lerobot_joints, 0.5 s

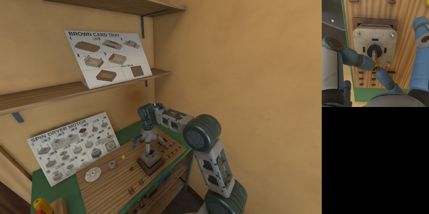R joints 72 -95 23 83 0 74 45, 497 11 162, 0 0 -100, 93 -37 0, 10, tips 0 -15 127, 97 0 155, 0 14 128, -98 0 156. Torso joints 580. Base. Camera 24 129 727, 80 -33 -50, -38 -93 0
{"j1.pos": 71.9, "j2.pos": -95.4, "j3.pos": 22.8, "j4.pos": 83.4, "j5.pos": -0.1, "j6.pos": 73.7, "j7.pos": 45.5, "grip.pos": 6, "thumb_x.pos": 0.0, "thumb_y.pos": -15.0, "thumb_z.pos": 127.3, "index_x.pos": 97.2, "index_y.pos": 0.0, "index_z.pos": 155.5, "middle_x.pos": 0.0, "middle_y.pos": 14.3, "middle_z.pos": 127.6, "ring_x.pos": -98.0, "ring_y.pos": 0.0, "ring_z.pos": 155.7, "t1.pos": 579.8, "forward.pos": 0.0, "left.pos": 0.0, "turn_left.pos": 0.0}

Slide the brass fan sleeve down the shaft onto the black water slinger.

{"j1.pos": 75.1, "j2.pos": -98.5, "j3.pos": 25.4, "j4.pos": 82.1, "j5.pos": -0.1, "j6.pos": 72.4, "j7.pos": 45.3, "grip.pos": 0, "thumb_x.pos": 0.0, "thumb_y.pos": -10.5, "thumb_z.pos": 123.8, "index_x.pos": 96.8, "index_y.pos": 0.0, "index_z.pos": 155.7, "middle_x.pos": 0.0, "middle_y.pos": 6.2, "middle_z.pos": 120.5, "ring_x.pos": -97.9, "ring_y.pos": 0.0, "ring_z.pos": 155.8, "t1.pos": 580.2, "forward.pos": 0.1, "left.pos": 0.0, "turn_left.pos": 0.0}
